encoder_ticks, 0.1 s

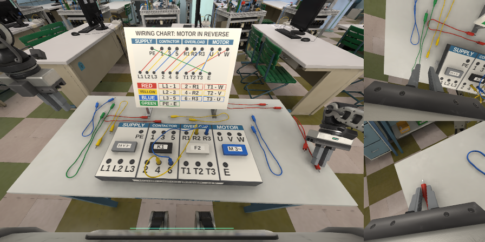R joints 62 59 -89 39 -83 106 -5, 300 -542 19, -64 20 -74, 29 96 0, 14. L joints 81 74 -70 101 -91 101 -154, 411 400 215, 0 1 -100, 0 -100 -1, 21. Torso joints 424. Base. Head 0 50. Camera 116 1 493, 64 0 -77, 0 -100 0
2749,2718,1030,2490,1098,3250,1990,14,2965,2893,1248,3192,1014,3199,296,21,424,0,0,2048,2048,2617

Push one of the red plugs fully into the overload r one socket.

2740,2706,1029,2471,1100,3240,1979,11,2966,2891,1249,3192,1014,3201,298,21,424,0,0,2048,2046,2616
